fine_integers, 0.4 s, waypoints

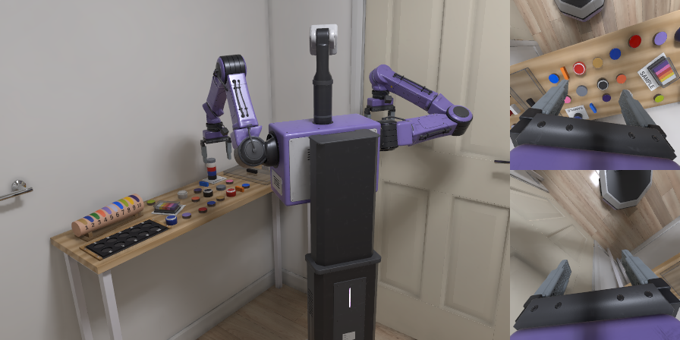R 321 -368 279, 0 0 -100, 0 100 0, 94. L 487 289 183, 0 0 -100, -10 99 0, 94. Base. Camera -1316 589 756, 91 -23 -33, -26 -96 -5
32095,-36815,27873,5,31405,7,9400,48726,28864,18250,-1585,31355,1,9400,0,0,0

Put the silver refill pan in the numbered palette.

32104,-36813,27864,-3,31408,1,9400,48882,28700,18217,-1582,31357,-7,9400,1716,-93,-1158
